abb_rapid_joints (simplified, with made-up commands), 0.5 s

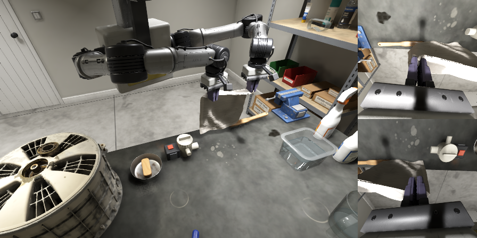R joints 106 -6 -98 93 105 -79 98, 391 161 1066, 1 0 -100, -3 -100 0, 4. L joints 113 68 -110 119 98 -87 26, 435 348 1066, 1 0 -100, -38 -92 0, 6. Torso joints 335. Base. Camera 870 -283 1468, -68 39 -63, 53 85 -5
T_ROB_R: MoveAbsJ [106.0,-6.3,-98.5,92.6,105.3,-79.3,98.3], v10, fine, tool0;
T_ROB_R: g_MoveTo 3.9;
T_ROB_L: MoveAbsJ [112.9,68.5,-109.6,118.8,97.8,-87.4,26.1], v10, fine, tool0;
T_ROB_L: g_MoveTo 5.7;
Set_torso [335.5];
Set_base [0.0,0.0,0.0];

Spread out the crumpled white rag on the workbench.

T_ROB_R: MoveAbsJ [108.3,-6.8,-95.5,93.6,107.7,-81.7,99.1], v80, fine, tool0;
T_ROB_R: g_MoveTo 0.0;
T_ROB_L: MoveAbsJ [115.8,70.6,-107.4,120.8,100.7,-91.9,26.1], v80, fine, tool0;
T_ROB_L: g_MoveTo 4.8;
Set_base [-0.2,0.0,0.0];
